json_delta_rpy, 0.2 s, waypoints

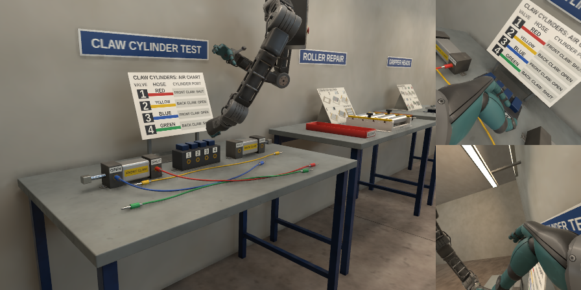R 300 118 497, -34 85 -41, 60 53 60, 96, tips 15 -12 123, 21 106 124, 4 106 125, -13 107 122. L 248 455 171, 2 -89 -46, -96 -14 24, 16, tips 15 -25 124, 15 -69 125, 6 -44 74, -10 -40 66. Base. Camera -112 1824 413, 25 -94 -21, -97 -26 1

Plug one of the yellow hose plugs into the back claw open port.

{"right": {"position": {"x": 0.0, "y": -0.1, "z": 0.1}, "thumb": {"thumb_x": -0.1, "thumb_y": 0.1, "thumb_z": 0.0}, "index": {"index_x": 0.0, "index_y": -0.1, "index_z": 0.0}, "middle": {"middle_x": 0.0, "middle_y": -0.1, "middle_z": 0.0}, "ring": {"ring_x": 0.0, "ring_y": -0.1, "ring_z": 0.0}}, "left": {"position": {"x": -29.1, "y": -40.3, "z": -15.2}, "rotation": {"roll": 0.6, "pitch": -0.3, "yaw": -6.5}, "thumb": {"thumb_x": 0.0, "thumb_y": -0.1, "thumb_z": 0.0}, "index": {"index_x": -0.7, "index_y": -0.5, "index_z": -0.4}, "middle": {"middle_x": -0.1, "middle_y": -0.2, "middle_z": 0.1}, "ring": {"ring_x": 0.0, "ring_y": 0.0, "ring_z": 0.1}}}
